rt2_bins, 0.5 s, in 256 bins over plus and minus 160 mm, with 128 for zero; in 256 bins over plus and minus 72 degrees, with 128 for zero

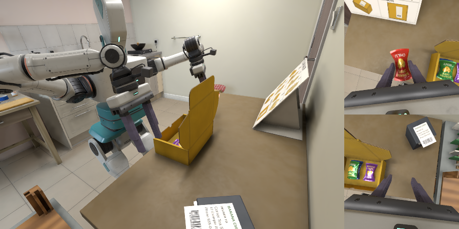R 515 -233 151, 31 3 -95, 10 -100 0, 69. L 461 240 137, 26 16 -95, 44 -90 -3, 49. Camera 849 -502 451, -59 67 -45, 78 63 -7

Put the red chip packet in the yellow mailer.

0 128 128 128 128 128 128 118 141 21 131 128 128 112 158
